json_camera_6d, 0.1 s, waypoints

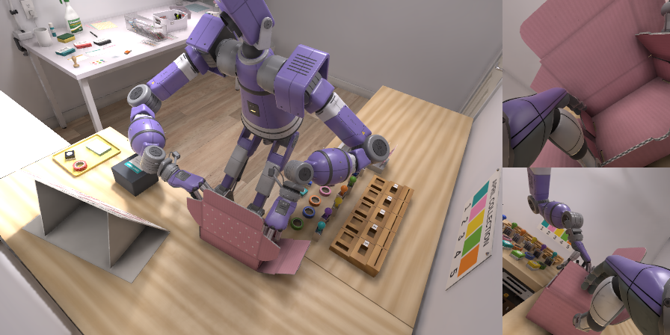R -142 114 937, 44 82 38, 75 -10 -65, 43, tips 15 18 124, 23 75 125, 6 76 126, -10 40 66. L 56 215 903, -15 80 58, 42 -48 77, 96, tips 14 18 120, 24 -106 124, 6 -106 125, -10 -40 66. Base. Camera 838, 9 -72 -69
{"right": {"position": [-0.142, 0.114, 0.937], "rotation": [0.492, -0.567, 0.661, 0.753, -0.103, -0.649], "gripper": 0.043, "thumb": [0.015, 0.018, 0.124], "index": [0.023, 0.075, 0.125], "middle": [0.006, 0.076, 0.126], "ring": [-0.010, 0.040, 0.066]}, "left": {"position": [0.056, 0.215, 0.903], "rotation": [-0.896, -0.356, 0.264, 0.419, -0.485, 0.768], "gripper": 0.096, "thumb": [0.014, 0.018, 0.120], "index": [0.024, -0.106, 0.124], "middle": [0.006, -0.106, 0.125], "ring": [-0.010, -0.040, 0.066]}, "base": [0.000, 0.000, 0.000]}

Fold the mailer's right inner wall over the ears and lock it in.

{"right": {"position": [-0.140, 0.116, 0.938], "rotation": [0.494, -0.566, 0.660, 0.755, -0.097, -0.649], "gripper": 0.044, "thumb": [0.015, 0.018, 0.124], "index": [0.024, 0.076, 0.125], "middle": [0.007, 0.077, 0.126], "ring": [-0.010, 0.040, 0.066]}, "left": {"position": [0.057, 0.219, 0.906], "rotation": [-0.898, -0.355, 0.258, 0.417, -0.506, 0.755], "gripper": 0.096, "thumb": [0.014, 0.016, 0.121], "index": [0.023, -0.105, 0.125], "middle": [0.007, -0.102, 0.127], "ring": [-0.010, -0.040, 0.066]}, "base": [0.000, 0.000, 0.000]}
